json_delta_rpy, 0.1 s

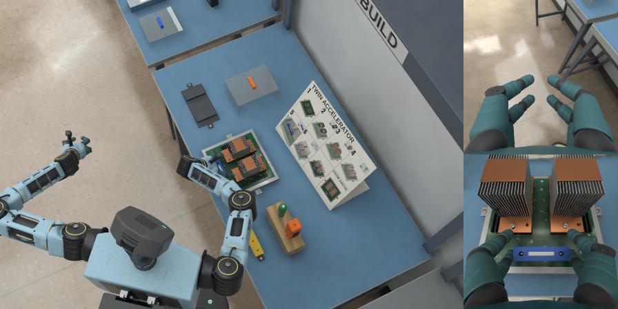R 563 -100 903, 41 -51 -76, -78 -62 0, 80, tips 19 -48 131, 19 48 131, -19 50 131, -19 -49 131. L 498 458 1009, 67 23 -71, 33 -94 1, 19, tips 19 17 131, 19 -18 131, -19 -17 131, -19 18 131. Base. Camera -243 -334 2907, 40 10 -91, 22 -97 -1

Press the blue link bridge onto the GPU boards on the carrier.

{"right": {"position": {"x": 0.4, "y": -0.1, "z": 0.4}, "grip": 0.98, "thumb": {"thumb_x": 0.0, "thumb_y": -6.0, "thumb_z": 0.0}, "index": {"index_x": 0.0, "index_y": 7.0, "index_z": 0.0}, "middle": {"middle_x": 0.0, "middle_y": 8.9, "middle_z": 6.1}, "ring": {"ring_x": 0.0, "ring_y": -9.1, "ring_z": 5.1}}}
